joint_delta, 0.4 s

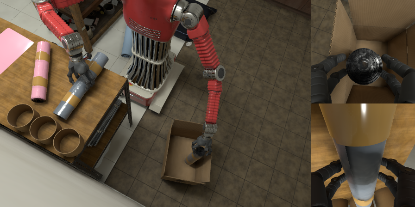R joints 101 36 -80 104 78 -82 -21, 607 -98 847, 32 18 -93, 0 98 19, 62, tips 19 -41 146, 18 37 146, -18 38 146, -18 -41 146. L joints 22 43 -13 50 -128 38 -92, 503 635 384, 40 15 -90, 33 -94 0, 72, tips 19 45 146, 18 -43 147, -18 -42 147, -18 42 146. Torso joints 251. Camera 950 414 1851, -39 -13 -91, -45 89 7

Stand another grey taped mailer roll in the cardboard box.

R540445522495528456549486t500535490i500449477m500450479r500551481 L456581539683484624612532t499517500i500482500m500482500r500518500
